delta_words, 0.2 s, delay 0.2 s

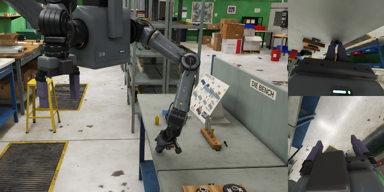R -233 250 773, 0 100 0, -61 0 -79, 94. L 100 710 1364, -29 81 51, -88 -1 -48, 13. Base. Camera 730, 1 29 96, 100 -3 0

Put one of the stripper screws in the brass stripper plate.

R right 0 L up 5 close 13 B500500500
